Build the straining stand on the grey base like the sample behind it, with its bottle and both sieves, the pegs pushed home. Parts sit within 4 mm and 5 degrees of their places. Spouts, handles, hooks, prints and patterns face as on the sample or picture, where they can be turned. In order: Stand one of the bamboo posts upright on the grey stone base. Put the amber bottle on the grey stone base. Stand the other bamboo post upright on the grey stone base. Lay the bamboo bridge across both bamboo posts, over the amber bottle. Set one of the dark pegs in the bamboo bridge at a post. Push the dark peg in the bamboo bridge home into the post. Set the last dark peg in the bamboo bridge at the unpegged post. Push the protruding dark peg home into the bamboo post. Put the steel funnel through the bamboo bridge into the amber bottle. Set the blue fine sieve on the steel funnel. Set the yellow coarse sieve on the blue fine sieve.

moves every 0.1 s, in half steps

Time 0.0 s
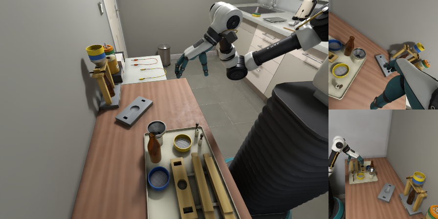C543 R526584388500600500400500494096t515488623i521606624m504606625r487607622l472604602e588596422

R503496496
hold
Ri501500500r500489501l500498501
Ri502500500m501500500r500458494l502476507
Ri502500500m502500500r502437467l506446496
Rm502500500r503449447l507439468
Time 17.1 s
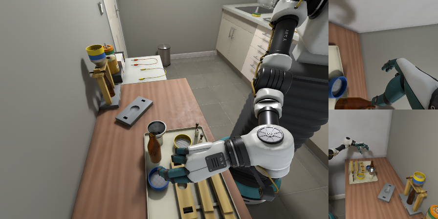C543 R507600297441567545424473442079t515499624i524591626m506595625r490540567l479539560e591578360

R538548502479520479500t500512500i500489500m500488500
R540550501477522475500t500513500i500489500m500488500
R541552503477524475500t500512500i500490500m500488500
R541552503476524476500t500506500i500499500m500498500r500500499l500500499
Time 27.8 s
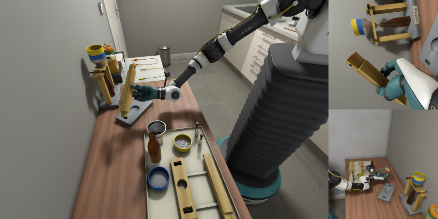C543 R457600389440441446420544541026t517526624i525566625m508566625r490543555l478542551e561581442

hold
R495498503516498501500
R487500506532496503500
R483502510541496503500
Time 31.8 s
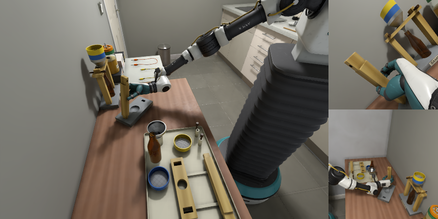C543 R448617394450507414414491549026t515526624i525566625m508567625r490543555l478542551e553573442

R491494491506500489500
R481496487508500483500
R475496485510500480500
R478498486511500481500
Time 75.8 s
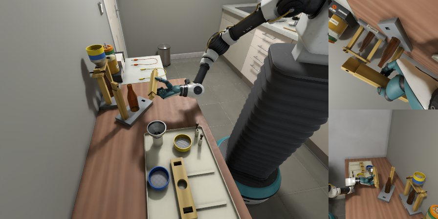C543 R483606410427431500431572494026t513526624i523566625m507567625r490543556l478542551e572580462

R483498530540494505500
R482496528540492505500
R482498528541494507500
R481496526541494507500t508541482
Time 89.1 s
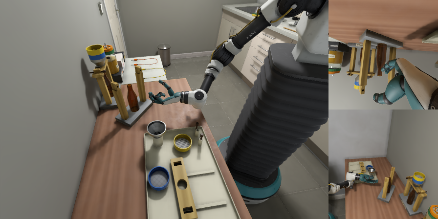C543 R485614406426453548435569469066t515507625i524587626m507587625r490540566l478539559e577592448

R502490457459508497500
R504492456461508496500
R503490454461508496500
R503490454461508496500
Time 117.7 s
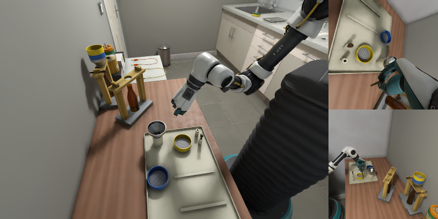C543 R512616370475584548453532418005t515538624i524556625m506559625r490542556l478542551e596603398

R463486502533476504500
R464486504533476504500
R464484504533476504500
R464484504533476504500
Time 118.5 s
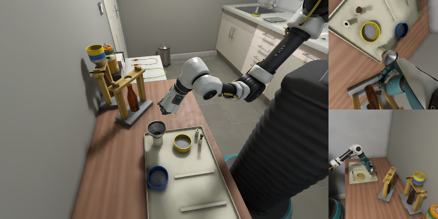C543 R496610373452555568477566429005t515538624i524556625m506559625r490542556l478542551e588598382

R466484503534476502500
R466482503534476502500
R466482503534476502500
R469482504534478502500
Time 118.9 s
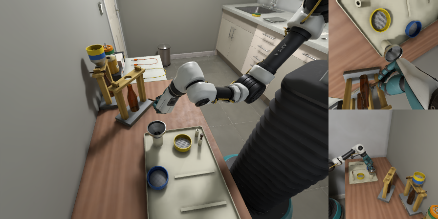C543 R488607373440538570487582444005t515538624i524556625m506559625r490542556l478542551e585596377

R468482502534478502500
R468480502534478502500
R468480502534476502500
R469480504534476502500
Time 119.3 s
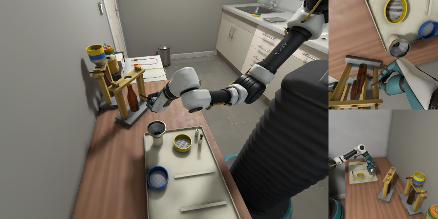C543 R481603374429522567493593463005t515538624i524556625m506559625r490542556l478542551e582594374

R467482505533478500500
R467480505533478500500
R467480505533478500500
R471482505531478501500
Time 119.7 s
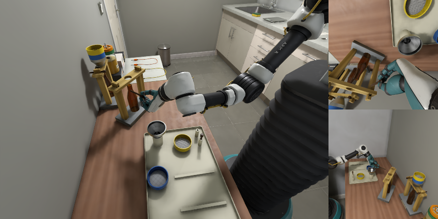C543 R473599375419507558498599485005t515538624i524556625m506559625r490542556l478542551e580592373

R475484503527482501500
R478486504522486501500
R476488509513492500500
R478492510507496501500
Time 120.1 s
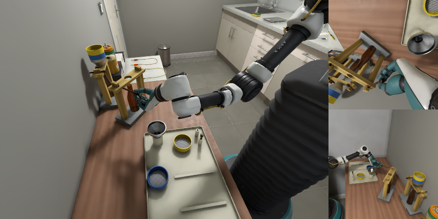C543 R467597375414499551499600500005t515538624i524556625m506559625r490542556l478542551e578590374

hold
hold
hold
hold
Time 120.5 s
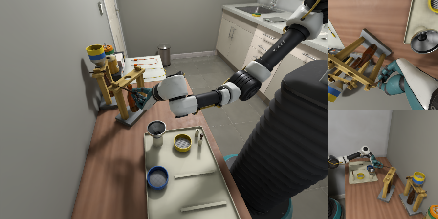C543 R465597376413498550498600501005t515538624i524556625m506559625r490542556l478542551e576590374

hold
hold
R504496500
R505496502
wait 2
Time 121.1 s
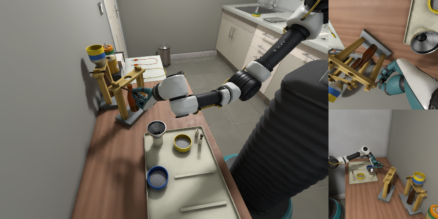C543 R466597376413498550498600501005t515538624i524556625m506559625r490542556l478542551e577590374

hold
R500492500499500498500
R496492502497498495500
R494492505
R494494505496498497500
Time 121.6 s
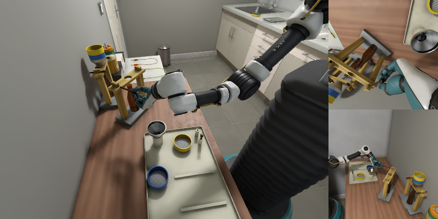C543 R465596377413501549501600500005t515538624i524556625m506559625r490542556l478542551e575589375

R494496505
R494496505
hold
hold
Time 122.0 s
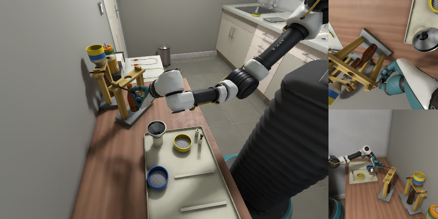C543 R463596378413502549501600499005t515538624i524556625m506559625r490542556l478542551e574588375

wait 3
R502496499
R500496500500502500500
R498496501
R496496502
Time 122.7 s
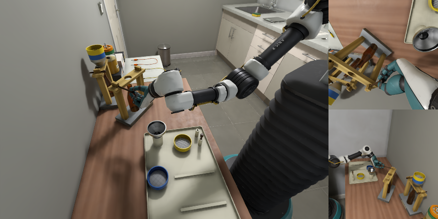C543 R463596378413502550501600499005t515538624i524556625m506559625r490542556l478542551e574588375

R495496503
R495496504
R495496504
R497496504
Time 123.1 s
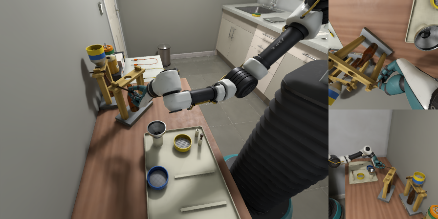C543 R461597379413502550501600499005t515538624i524556625m506559625r490542556l478542551e573587375

R497494504
R497496504
R496496502
R498496501
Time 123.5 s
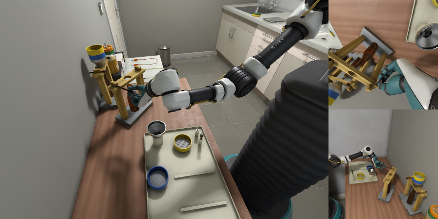C543 R460597379413502550502600499005t515539624i524556625m506559625r490542556l478542551e572586376

hold
hold
R506494499
R509496496
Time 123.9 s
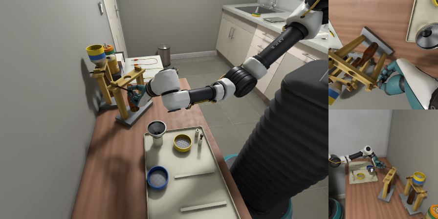C543 R460596379413502550501600499005t515538624i524556625m506559625r490542556l478542551e572586376

R509496496
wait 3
Rt500504499i500498500m500497499
Rt499500500i500499500m500499500
Rt500498500i500502500m500502500
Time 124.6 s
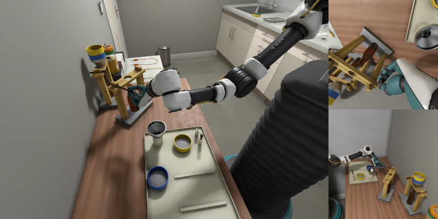C543 R461596379413502550501600499006t515537625i524557626m506560625r490542556l478542551e572587375

Rt500496500i500505500m500504500
Rt500489500i501511500m500511500r500499502l500499501
Rt500489500i500509500r501497503l501497503
Rt500493500m500503500r500499506l500499504
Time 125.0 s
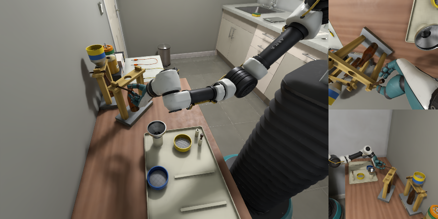C543 R461596379413502550501600499026t515527625i524567626m506570625r490540558l478540553e572587375

Rr500499504l500499503
Rr500500503l501499506
Rr500500502
Rr500500502
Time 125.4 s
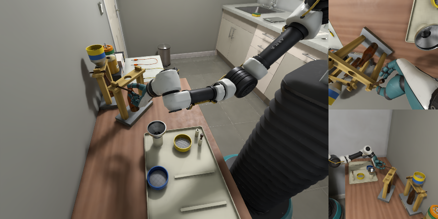C543 R461596379413502550501600499027t515526625i524567626m506568625r490540563l479539559e572587375

Rr500500502
Rr500500502
Rr500500502
Rr500500502
R505496497
R522496490
R539494479
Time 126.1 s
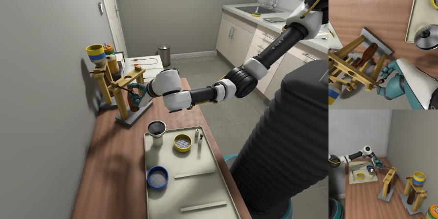C543 R462596379413502550501600499027t515526625i524567626m506568625r490540566l479539559e573587375

R549490473495506503500
R545482474487512506500
R533476480480520509500
R518472491476524509500
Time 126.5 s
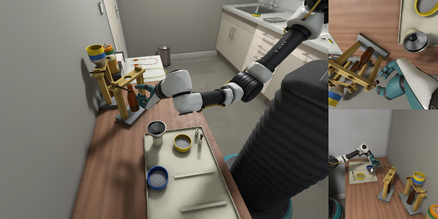C543 R470594374417503556498600491026t515526625i524567626m506568625r490540566l479539559e578590372

R509470496474526510500
R505472497473528513500
R504474498473528513500
R502474499473528513500
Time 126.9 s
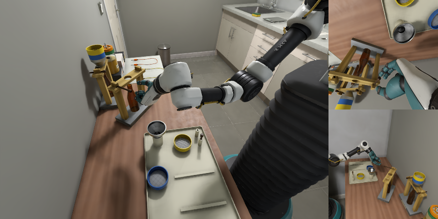C543 R472590374428509569487596474026t515526625i524567626m506568625r490540566l479539559e575587370

R501474502474526515500
R498476501474526515500
R496480502474526515500
R495480503474528515500
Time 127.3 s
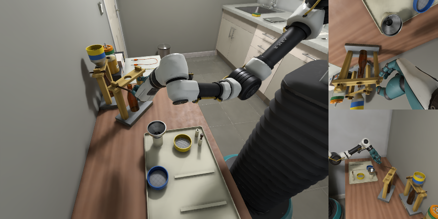C543 R471586375441516579472588461026t515526625i524567626m506568625r490540566l479539559e571584369

R493482503474528515500
R491482504472528515500
R492484506474526515500
R492486506474526515500
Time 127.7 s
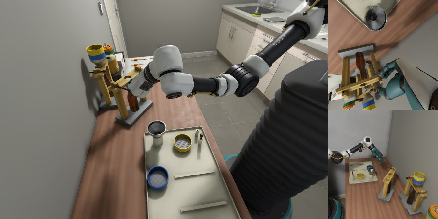C543 R470584376454526585455576453026t515526625i524567626m506568625r490540566l479539559e568580369

R492486506474526515500
R491488504474526515500
R492488506474526515500
R490490507474528515500
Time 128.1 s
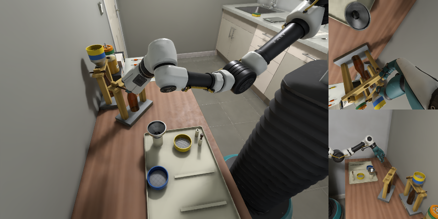C543 R468583377467538586439562450026t515526625i524567626m506568625r490540566l479539559e564576369

R490490507475528516500
R490492507476528516500
R490492507475526516500
R488490508474526515500
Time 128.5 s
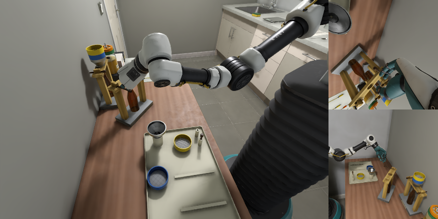C543 R465582379479550584424546453026t515526625i524567626m506568625r490540566l479539559e562573370

R491494509474528515500
R491492509476528514500
R490494507476528514500
R488494508475528516500
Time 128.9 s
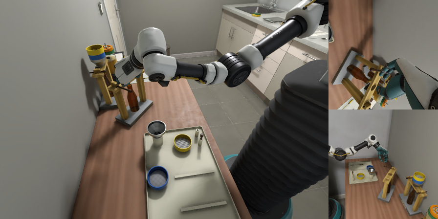C543 R463582380489563577412530463026t515526625i524567626m506568625r490540566l479539559e559570372

R489496510475528516500
R491496509476528516500
R490494507476528514500
R488496508476528514500
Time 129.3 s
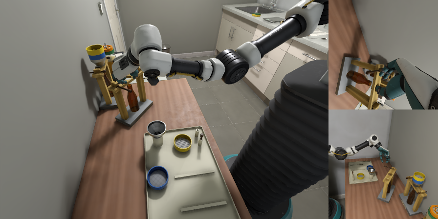C543 R461582381496575566404515477026t515526625i524567626m506568625r490540566l479539559e557568374

R489496510476528516500
R491498509476528516500
R490498507475528516500
R488496508474528515500
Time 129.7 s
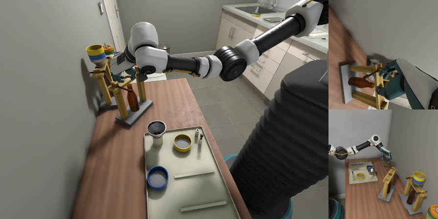C543 R458583383499585553400502495026t515526625i524567626m506568625r490540566l479539559e556566375

R489498510476528514500
R489498510476528514500
R488500508476530516500
R488500508476530516500
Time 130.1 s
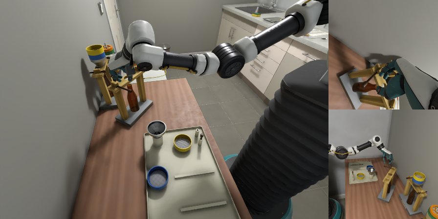C543 R455584384500593537401493515026t515526625i524567626m506568625r490540566l479539559e554564377

R488500508476530516500
R489500510476528514500
R491500509476528514500
R491500509476528516500
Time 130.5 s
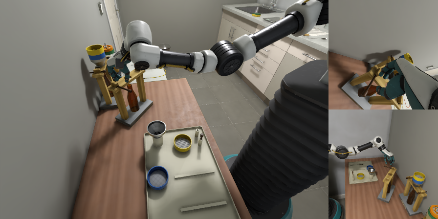C543 R452585385496598522407488536026t515526625i524567626m506568625r490540566l479539559e553563379

R492500506480526514500
R492500506481522511500
R495498504485518509500
R497498504490514507500
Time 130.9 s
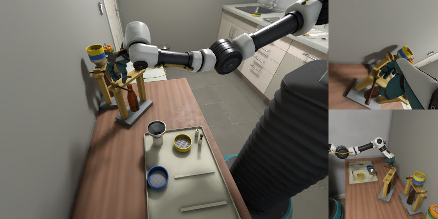C543 R449586386490599509415487552026t515526625i524567626m506568625r490540566l479539559e552562380

hold
R502496499498502501500
hold
R504494500
hold
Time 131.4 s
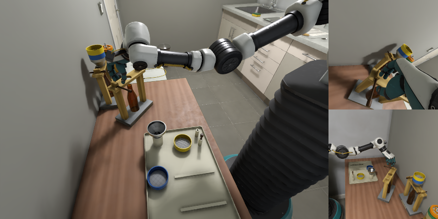C543 R449586386489599507417487555026t515526625i524567626m506568625r490540566l479539559e552561380

hold
Rt500498500i500503500m500501500
Rt500484502i500520500m500511501r500499505l500500502
Rt497463498i500540494m500532498r498509529l500500515
Rt500447486i498548487m499548490r496544547l497520540
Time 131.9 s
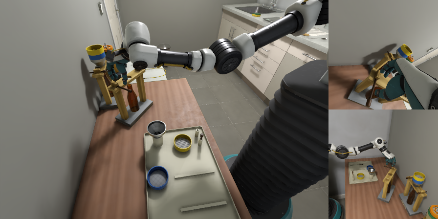C543 R449586386489599508417487555059t514510626i524587625m506580626r490539575l479538564e552561380

Rt499455482i497539484m498549483r494581535l492561539
Rt499473484i497524487r496574512l488583509
Rt501488490i499512492m499515491r502549491l493565485
Rr503519491l498530480
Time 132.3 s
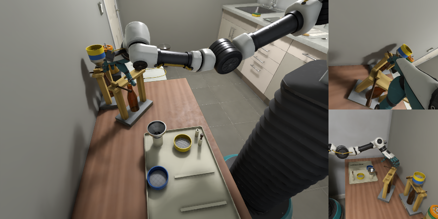C543 R449586386489599508417487555096t513465608i521628609m505628610r485622610l468617593e552561380

Rr503509494l501508490
R504502500t501507506i500488509m499489509r501497504l503496505
R504512500t500509508i500496503m499497502r500495504l502497504
R504520500t500504503m500499500r500494505l502496505
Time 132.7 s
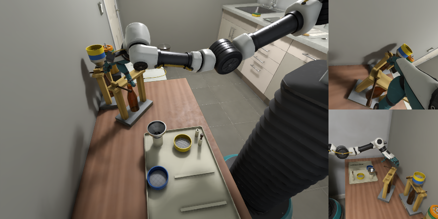C543 R449587386489599508417487555096t515469612i521623613m504623614r488626609l471620589e553562380

R504520500t500502502i500496504m500495504r500494504l501497503
R504518500t500501500i500497503m500496504l501496504
R504518500t500502501i500495504m500496504r500496503
R504516498t500502501i500496502m500497502l500498502
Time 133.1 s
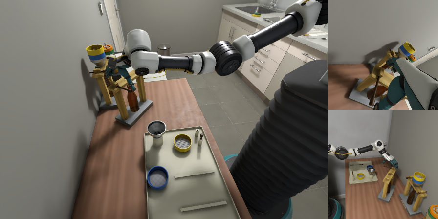C543 R449592386489599508417487555096t515471613i521621615m504621616r488620613l472617593e553564380

R504516498i500497502
R504510498t500502501
R504504500t500502502i500501500
Rt500502501i500498501m500498501
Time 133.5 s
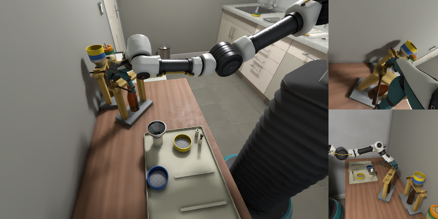C543 R449595386489599508417487555096t515474615i521618617m504619618r488619614l472616594e554565380

Ri500499500m500500501
hold
Ri500501500m500501500
Ri500501500
Rt499508506i500490507m500487507r500489507l500489508
Rt499511507i500487507
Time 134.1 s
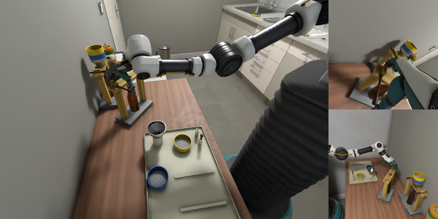C543 R449595386489599508417487555096t515477617i521616619m504616620r488617615l472613596e554565380

Ri500485507m500487505r500489506l500490507
Ri500489503m500487501r500488502l501491505
Rt501510504i500497502m500500499r500494501l500497502
Rt501525506i499492502m500499500l500499501
